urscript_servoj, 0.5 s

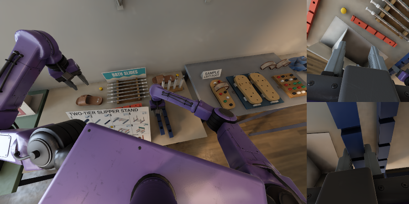R joints 59 1 90 75 -69 -116 86, 365 65 64, -26 -15 -95, 49 -87 0, 26. L joints 123 114 78 129 -29 -147 127, 300 461 332, 0 0 -100, 77 -64 0, 46. Torso joints 834. Base. Head 17 63. Camera 110 20 749, 43 13 -89, 30 -96 0
servoj([1.0358, 0.0104, 1.5720, 1.3177, -1.1957, -2.0201, 1.4933]) # right
rq_move(185) # right
servoj([2.1483, 1.9964, 1.3551, 2.2597, -0.5035, -2.5707, 2.2145]) # left
rq_move(130) # left
set_torso([0.834])
set_base([0.000, 0.000, 0.0000])
set_head([0.2995, 1.1004])

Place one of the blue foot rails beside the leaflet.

servoj([1.0086, -0.0531, 1.5505, 1.2382, -1.2403, -1.9739, 1.4617]) # right
rq_move(221) # right
servoj([2.1486, 1.9974, 1.3553, 2.2592, -0.5031, -2.5712, 2.2134]) # left
set_base([0.000, 0.000, -0.0001])
set_head([0.2974, 1.0990])
